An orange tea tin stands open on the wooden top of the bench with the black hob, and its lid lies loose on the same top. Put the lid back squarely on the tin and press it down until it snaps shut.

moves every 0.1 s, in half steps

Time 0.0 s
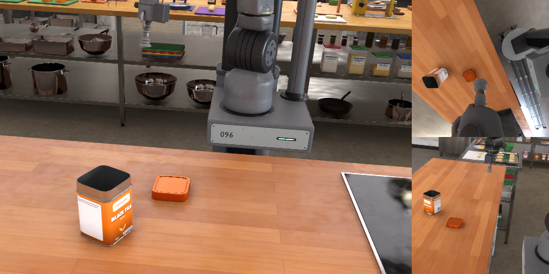C524 R471555478491600496531507595040e529489547

hold
R501502499493498499500
R503506494482498496500
R505510491473496499500
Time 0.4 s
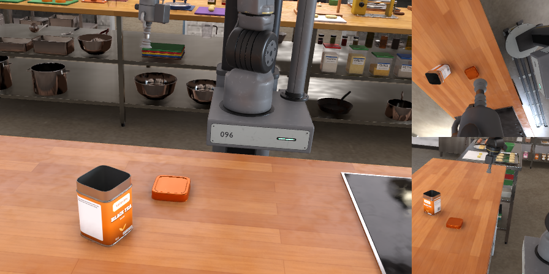C524 R471556477493599487530515594040e529489548

R507516487472494506500
R510518484471494513500
R509520481468494516500
R511522483468494516500
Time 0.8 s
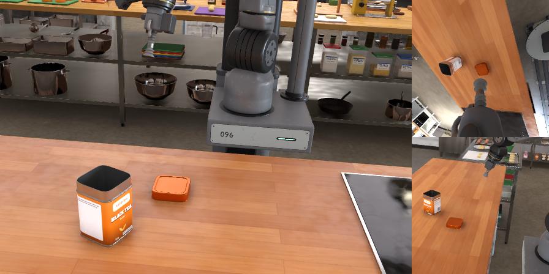C524 R473560473485592464523539589040e533489555

R511522483468494516500
R511522480466494518500
R512524479468494516500
R516540469481492515500
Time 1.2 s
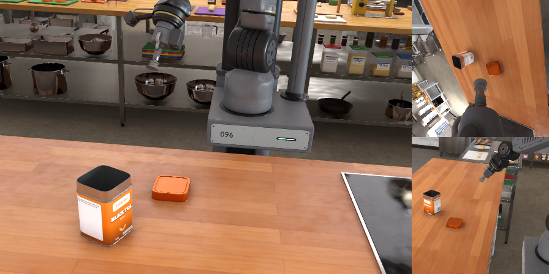C524 R476566469477579443513561578040e535489560

R526562453499486513500
R533578440513486507500
R535582437520490500500
R533584440522494494500
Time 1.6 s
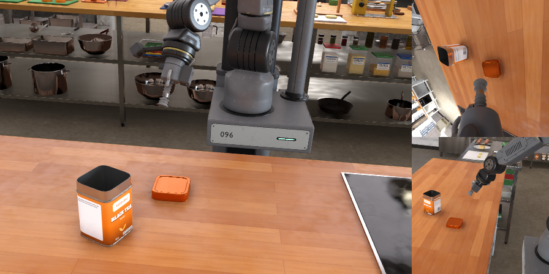C524 R483582456479584449504553585040e529489545

R533586443524496492500
R529578450524496492500
R522566460520496494500
R514548474513498495500
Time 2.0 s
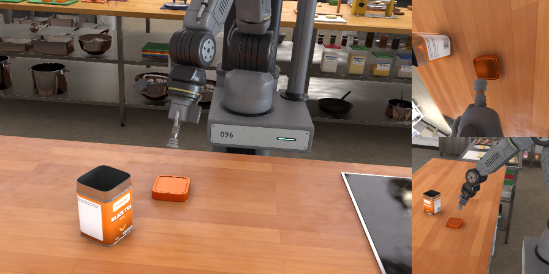C524 R488599446485592463504538592040e525495524

R510530484508498497500
R505514491
R501506499
hold
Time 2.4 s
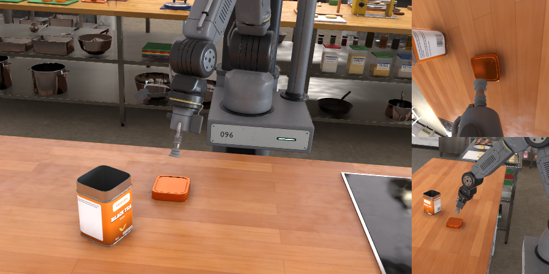C524 R489602444486593465503536593040e524497519

hold
R500502500503500500500
R497516494514500494500
R495532487528500488460
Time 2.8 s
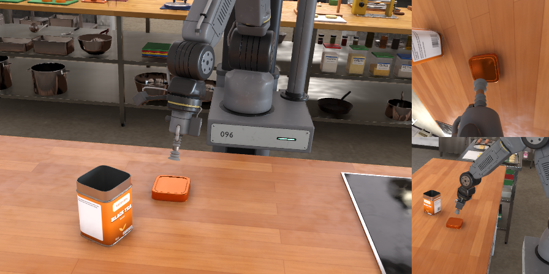C524 R489604444489595472504528596040e524498517

R494542486534500485500
R497542492532500487500
R498538496531500488500
R499534499527500489500
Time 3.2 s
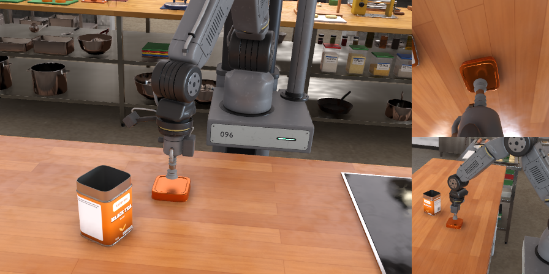C524 R488613442498600496506504600000e520506504

R499530499514500494500
R500522500
R500512500
hold
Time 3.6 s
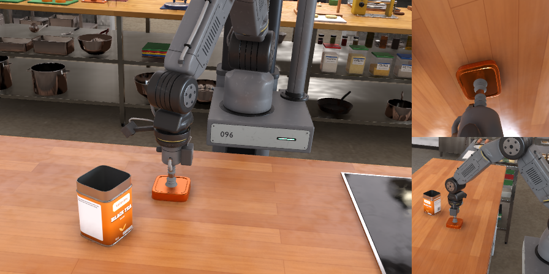C524 R488616442500600500506500600000e518510500

R500504500
hold
R500502500
R500488500
R500472500499500499500
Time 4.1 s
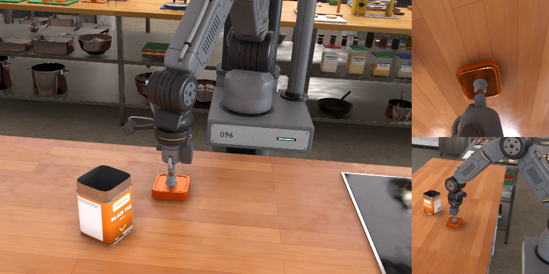C524 R488615442500600500506500600000e518509501

R499454499489502500500
R496444496479506499500
R493436493473510499500
R490430487469512498500
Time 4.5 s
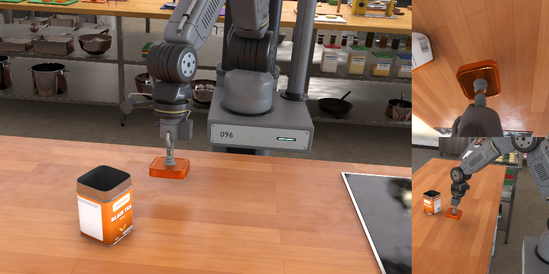C524 R487602440500599484511516598000e519503510

R484428482466514498500
R478428479467516496500
R471430472470518494500
R464434463470518491500
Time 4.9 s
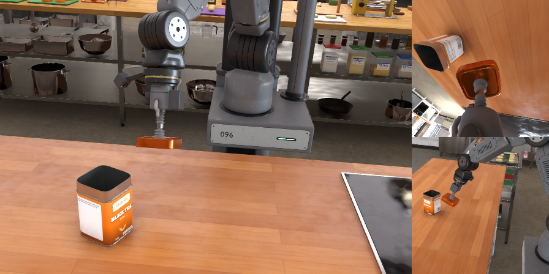C524 R482586435500592461525538589000e519497520

R454442450471520489500
R445452445474522489500
R445470445483520489500
R452484452487518490500e479522467
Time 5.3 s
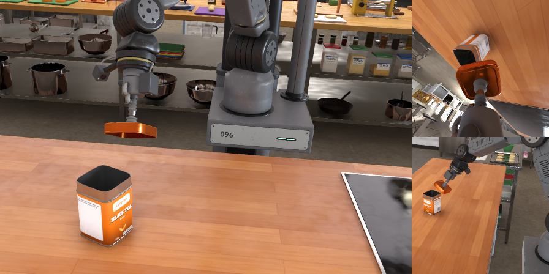C524 R470577423500584446541549577000e514499518

R467494465493512493500
R483500481496508496500
R491502492499504499500
hold
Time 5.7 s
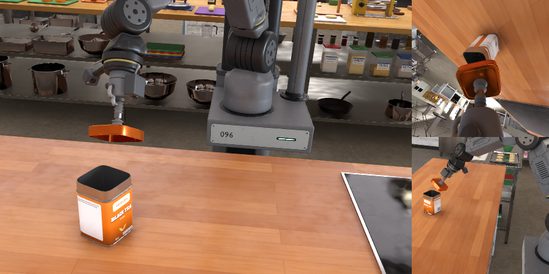C524 R467577419500583444546550573000e512502514

hold
hold
R494506489511498497500
R488516475522498494500
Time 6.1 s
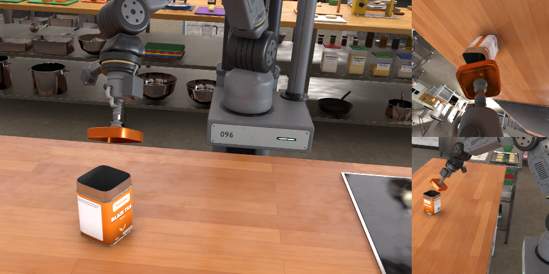C524 R466578418502586449546545577000e511503512

R484524468528498494500
R485526469530498492500
R487528473530498492500
R490532476530500495500
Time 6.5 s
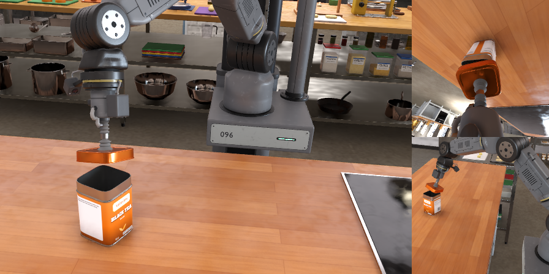C524 R463584411507595470547524585000e507515499

R495532482530500501500
R501528484530500506500
R505520486521500507500
R504510490513500504500
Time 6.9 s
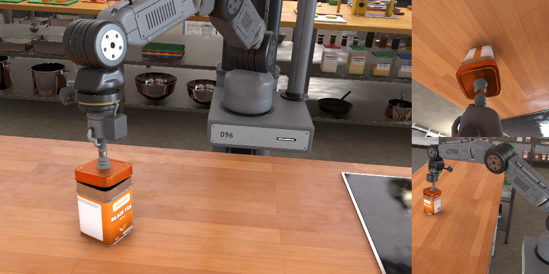C524 R463589408504599488547509588000e506528489

R503506494513500504500
R501508496517500505500
R500514497516500504500
R499516501510500504500
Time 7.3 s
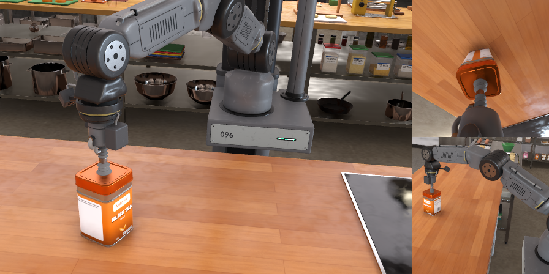C524 R463592407501600499547501588000e506535484

R499510501
hold
R500502500
R500500500501500499500
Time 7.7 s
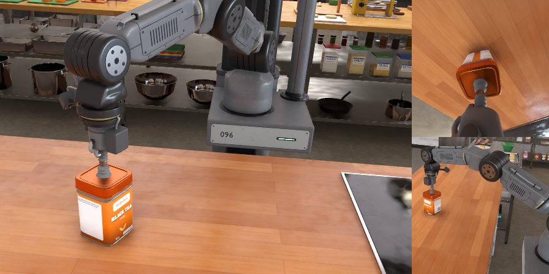C524 R463592407500600500547500589000e506536483

hold
hold
R501510501
R500522500
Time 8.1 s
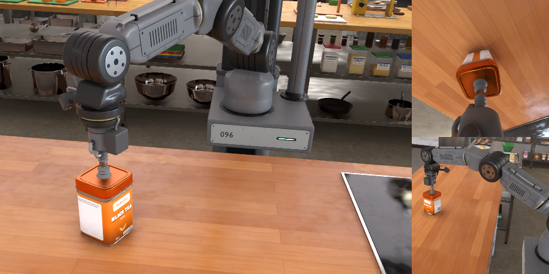C524 R463593407500600500547500588000e506537483

R500528500
R500538500
R500540500
R500538500
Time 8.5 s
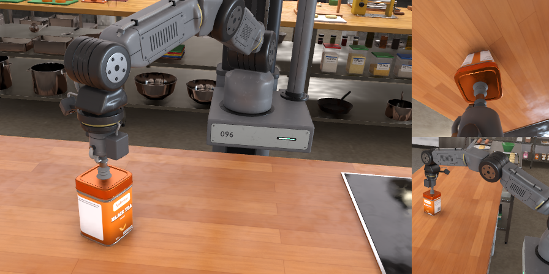C524 R463595407500600499547501589000e506537483

R500536500
R500534500
R500522500
R500508500
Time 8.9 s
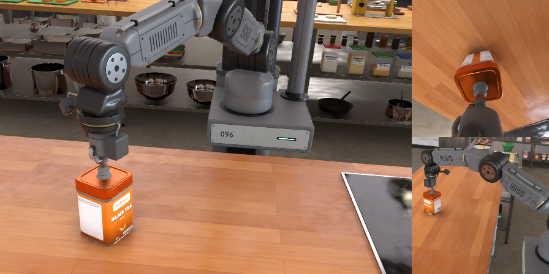C524 R463595407500600500547500589000e506538483

R500498500
R500490500
R500488500
hold
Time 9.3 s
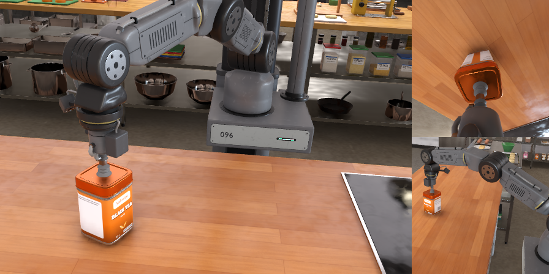C524 R463594407500600500547500589000e506537483

hold
hold
R500506500
R500510500500500500530
R501508499
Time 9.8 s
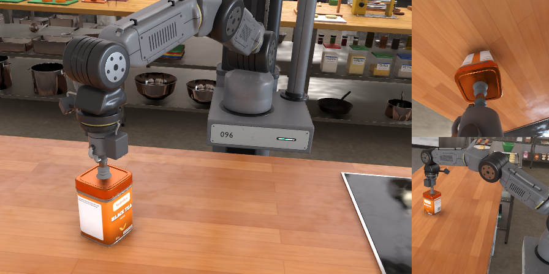C524 R463595407500600500547500588000e506537483

hold
hold
R500504500
hold
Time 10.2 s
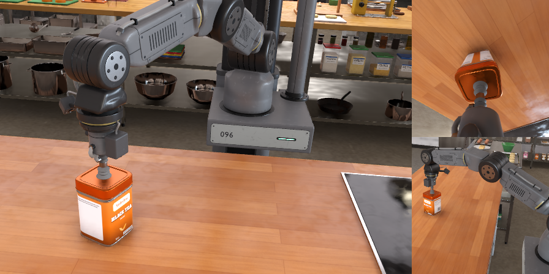C524 R463594407500600500547500588040e506537483

hold
R500502500
R500496500499500501500
R501480501494500503500
R503460503489500506500
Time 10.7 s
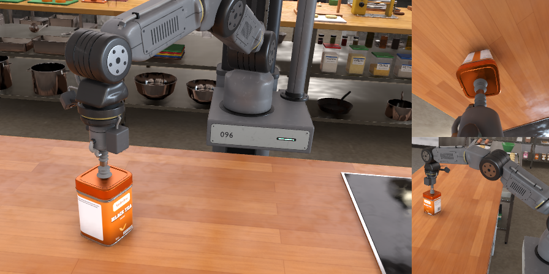C524 R463591407499600497547503588040e506535484

R504438507479500510500
R506426514471500513500
R510422521468500516500
R512426525468500516500e548412568
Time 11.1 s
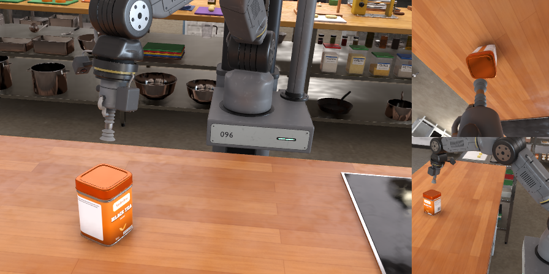C524 R465575411488596475545527585040e514516495

R513438527472500515500
R512452525478500512500
R507472515487500507500
hold
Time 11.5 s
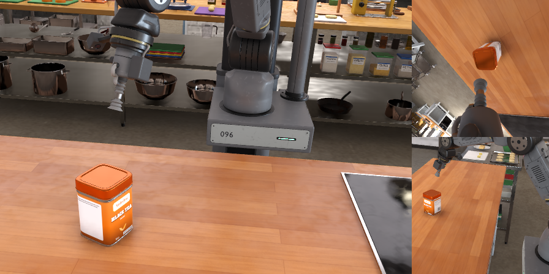C524 R467566415481591462542542580040e521504507

R499502499500500500500
hold
R500500500
hold
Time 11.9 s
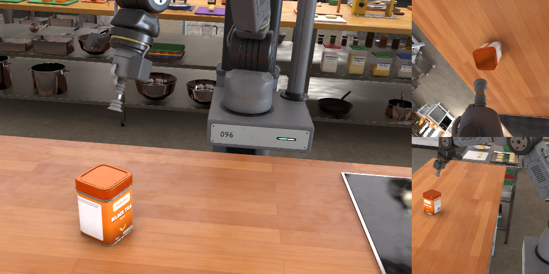C524 R467567415481591462542542580040e521504507

hold
hold
hold
hold
